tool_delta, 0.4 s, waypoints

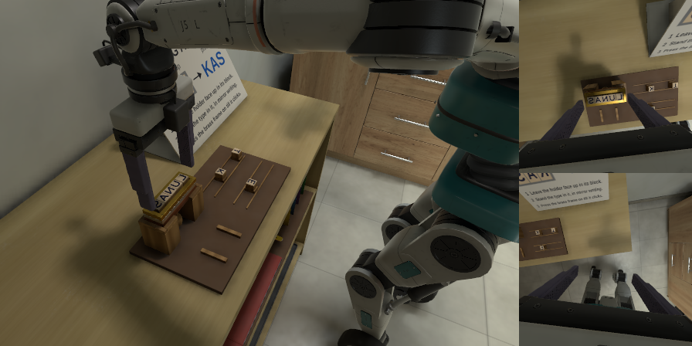R 219 248 776, 0 100 0, 64 0 77, 128. L -133 408 416, 0 100 0, 40 0 92, 105. Base. Camera 545, 4 68 73, 100 -5 0

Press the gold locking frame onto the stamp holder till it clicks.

R500500500 L501500443500500500501
